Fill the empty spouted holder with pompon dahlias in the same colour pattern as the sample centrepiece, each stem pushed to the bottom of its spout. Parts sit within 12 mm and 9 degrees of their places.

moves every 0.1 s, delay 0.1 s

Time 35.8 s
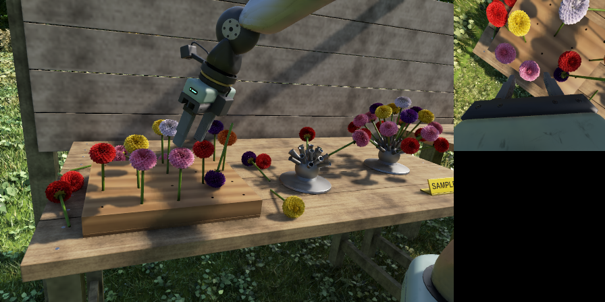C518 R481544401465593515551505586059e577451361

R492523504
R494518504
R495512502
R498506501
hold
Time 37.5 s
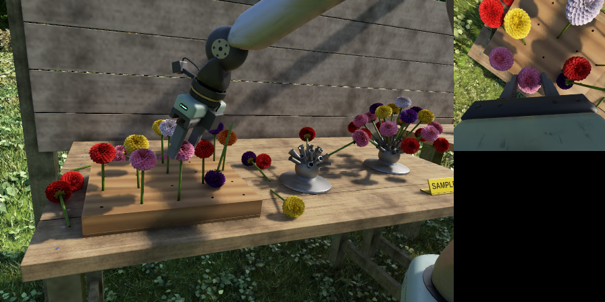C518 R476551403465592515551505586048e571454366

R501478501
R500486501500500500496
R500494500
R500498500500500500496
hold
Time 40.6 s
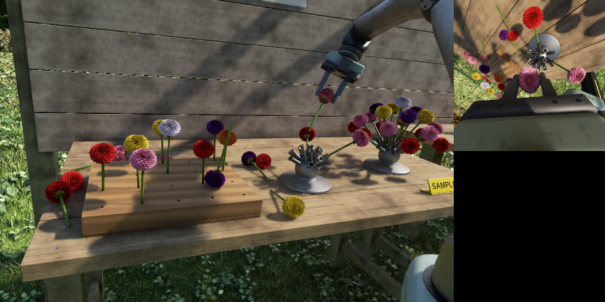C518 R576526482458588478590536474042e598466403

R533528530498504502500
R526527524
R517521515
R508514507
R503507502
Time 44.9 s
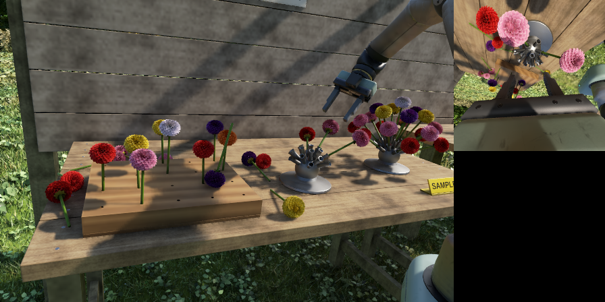C518 R579536469449582473570521431055e602464401

R472514454489514493496
R472517454491513492500
R473520455493513492500
R474522456494513492500
R475524456494512491500
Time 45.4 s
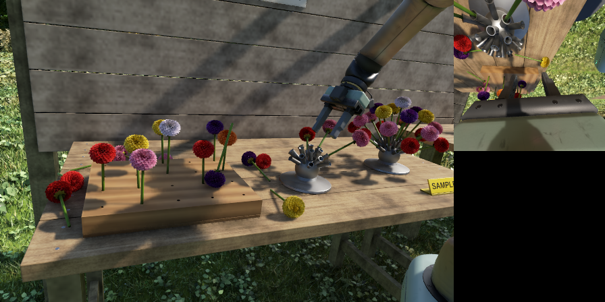C518 R564546443453584472549499413051e596454382

R476526456495512491500
R479527457497513491500
R483526463497511492500
R486524470498509494500
R491518481499506496500
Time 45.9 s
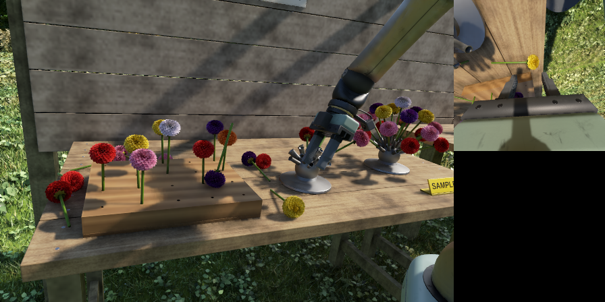C518 R553560421461589475527486405051e594449369

R495511489
R497506497
R499502499
hold
hold
R497506499500501500500
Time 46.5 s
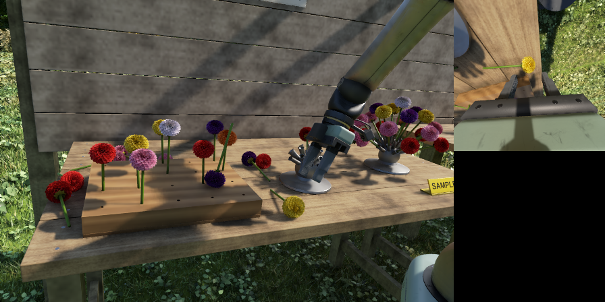C518 R551565416462590476523485404051e593449368

R494514498500501500496
R492521496499501500500
R490524495500502500496
R490524495
R491522495
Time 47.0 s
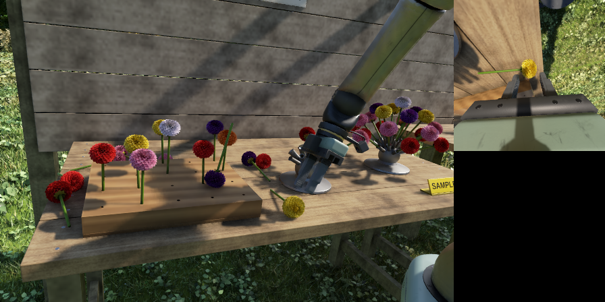C518 R548573415462589477521484404043e589451373

R493517496
R495512497
R497506498
hold
hold
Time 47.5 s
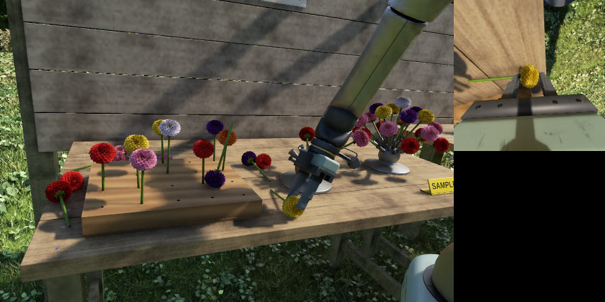C518 R544582413462590477521485403043e586454379

R500500501500500500496
hold
R500500500500500500496
hold
R500500500500500500496
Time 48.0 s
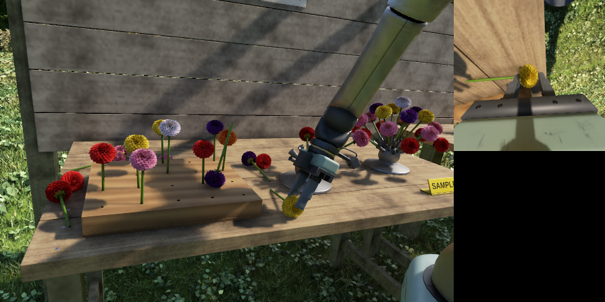C518 R544582413462590477521485403038e585454379

R500499500
R500496500
R500490500500500500506
R500484500
R500480500
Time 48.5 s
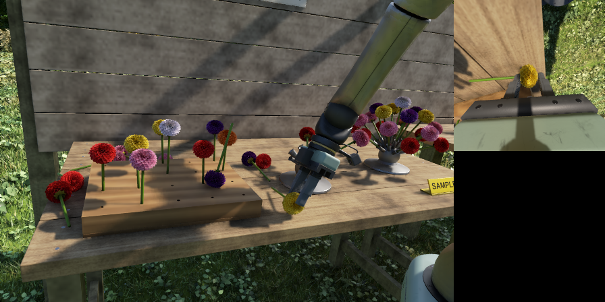C518 R544578413462590477521485403037e586453377

R500479500499500500506
R500482500
R500487500500500500500
R500493500500500500506
hold
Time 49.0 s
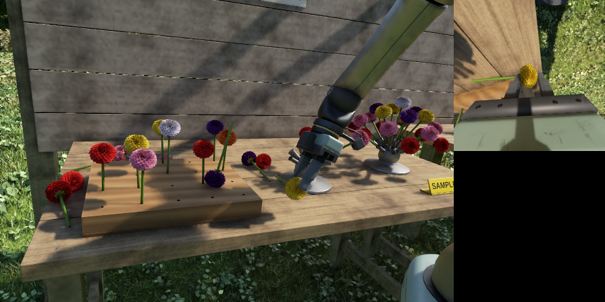C518 R544569413462589477521484403035e590450370

hold
R500501500500500500506
hold
hold
R503495506501497499506
R505490513502492498500
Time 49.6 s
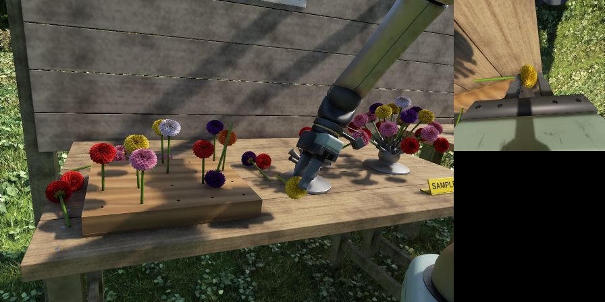C518 R544569413462589477521484403034e590450370

R507483520502484497500
R509478526503478495500
R510475528503474493506
R509475526502472491500
R508477526502472490500
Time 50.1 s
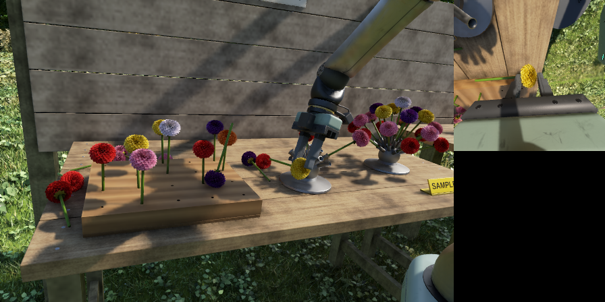C518 R548559424477593471550486415033e588451373

R508478526501472490500
R508478526500472490500
R508478527499473489506
R508479528498474488500
R508480529498474487500
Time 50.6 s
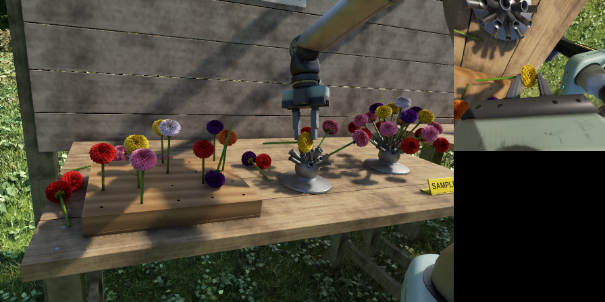C518 R553546439512594470583473451032e581456381

R508480529498474486500e486514519
R509480530497474485500
R510481532496475484500
R509482533496476483506
R510483533496477482500
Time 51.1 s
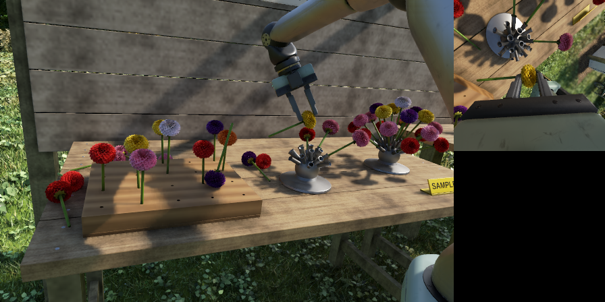C518 R557535456550584481586448497032e572464392

R511483534496477481500
R512484535497478480500
R512485536497480478500
R513487536497481477500
R514490536497482477500
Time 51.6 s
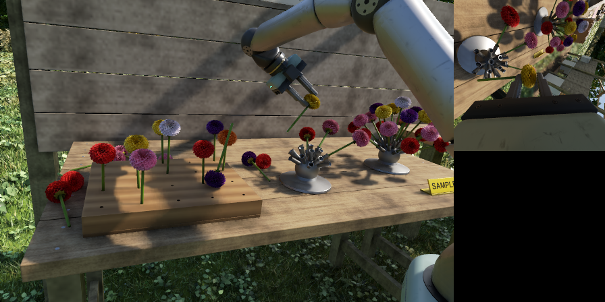C518 R563525476581558503554422532031e563474399

R513495530498484478500
R511501523500487481500
R507504513500491487500
R504506505500494492500
R502504501500497496500
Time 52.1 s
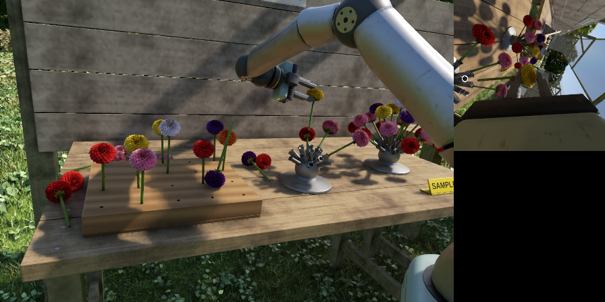C518 R569523490593526525513411543031e557480401

hold
hold
hold
R499503499
R499506497
R499508496
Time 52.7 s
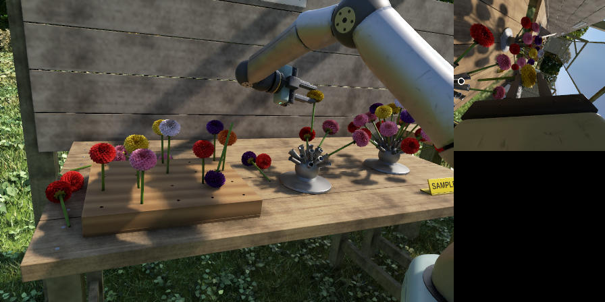C518 R569524490593523528509410544031e557480400

R499509496
R499511495
R499513494
R499514493
R498515493
